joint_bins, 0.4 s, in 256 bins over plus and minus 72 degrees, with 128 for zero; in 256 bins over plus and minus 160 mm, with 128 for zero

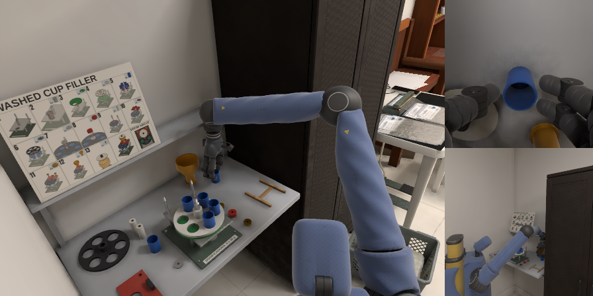R joints 138 7 -123 84 -65 48 26, 797 73 55, 5 6 -100, -77 64 0, 44, tips 0 -34 177, 15 32 178, -15 32 178. Torso joints 229. Base. Camera -241 216 838, 83 -15 -54, -24 -97 -10

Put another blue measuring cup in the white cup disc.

128 128 128 128 128 128 128 70 128 130 128 128 127 128 128 126 128 128 128 128 128
